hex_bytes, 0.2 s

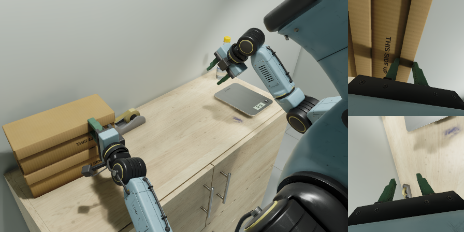R 167 563 987, -41 82 41, 59 58 -57, 55. L -228 590 702, -61 -3 79, 2 -100 -2, 35. Camera 782, 1 61 79, 100 -2 0

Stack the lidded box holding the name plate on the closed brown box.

8008008008008008007FD7FF7FB7FA80C8017F3821
